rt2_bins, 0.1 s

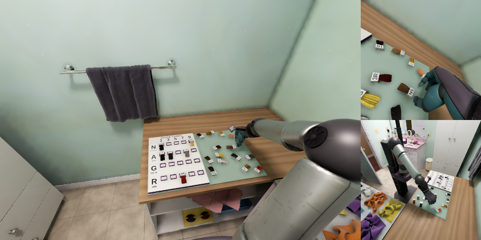R 556 -216 61, 0 0 -100, 99 -14 0, 16, tips 15 25 124, 15 69 126, 7 43 74, -10 40 66, -21 39 60. Base. Camera 28 146 639, 79 -6 -61, -7 -100 0

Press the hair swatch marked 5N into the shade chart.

0 128 128 127 128 128 128 213 128 128 128 128 128 128 128 128 128 128 128 128 128 128 128 128 128 128
